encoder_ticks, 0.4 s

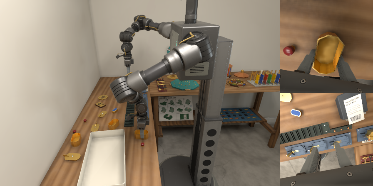R joints 107 50 -121 121 -69 0 -22, 440 -341 283, 0 0 -100, 0 -100 0, 40. L joints 68 13 -125 105 -56 -30 -7, 338 129 28, 0 0 -100, -11 -99 0, 51. Torso joints 902. Base. Camera 318 1044 762, 3 -90 -43, -100 -1 -4
3267,2612,673,3424,1260,2052,1803,40,2823,2199,631,3238,1411,1706,1964,51,902,0,0,2048

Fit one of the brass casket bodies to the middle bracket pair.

3267,2612,673,3425,1260,2051,1803,40,2850,2203,640,3276,1385,1715,1987,41,902,0,0,2048
